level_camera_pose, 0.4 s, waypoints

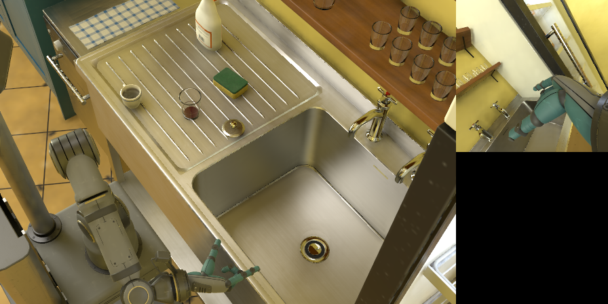R 23 1125 545, 59 10 80, 80 3 -59, 61, tips 13 -11 103, 13 89 104, 5 37 62. Camera 2275, 0 81 59, 100 -1 0
R506781386559510580580503441061t500500500i500500500m500500500

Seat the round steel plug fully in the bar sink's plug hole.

R534801413551527581575531442061i501500500
